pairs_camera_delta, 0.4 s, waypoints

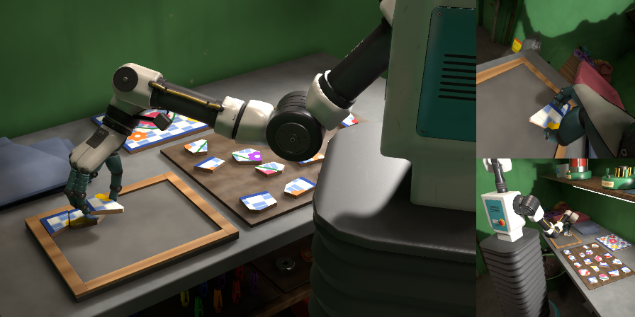R -261 79 1258, -5 90 44, -73 27 -63, 47, tips 15 15 124, 24 78 125, 6 75 125, -10 42 56, -22 42 51. Base. Camera 1599, -1 -87 -49

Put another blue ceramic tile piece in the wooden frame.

position x=-42 y=+36 z=-49 rotation rx=-0.4 ry=-0.4 rz=+0.5 grip=-14 thumb thumb_x=+1 thumb_y=+9 thumb_z=-1 index index_x=-1 index_y=-5 index_z=+0 middle middle_x=+0 middle_y=-3 middle_z=-1 ring ring_x=+0 ring_y=-1 ring_z=+1 little little_x=+0 little_y=+0 little_z=+0 | base forward=+0 left=+0 turn_left=+0.0
